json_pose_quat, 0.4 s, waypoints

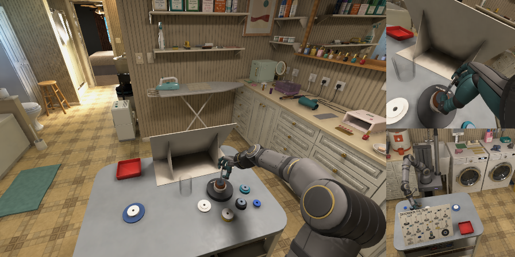R 540 -100 980, 0 39 -92, 100 0 0, 28, tips 13 10 93, 13 64 92, 5 36 62. Base. Camera 28 139 1537, 84 -19 -51, -22 -98 0
{"arm": {"position": [0.540, -0.100, 0.980], "rotation": [0.141, -0.694, -0.692, -0.140], "gripper": 0.028, "thumb": [0.013, 0.010, 0.093], "index": [0.013, 0.064, 0.092], "middle": [0.005, 0.036, 0.062]}, "base": [0.000, 0.000, 0.000]}

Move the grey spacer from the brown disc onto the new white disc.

{"arm": {"position": [0.539, -0.100, 0.949], "rotation": [0.139, -0.694, -0.692, -0.141], "gripper": 0.025, "thumb": [0.013, 0.013, 0.091]}}
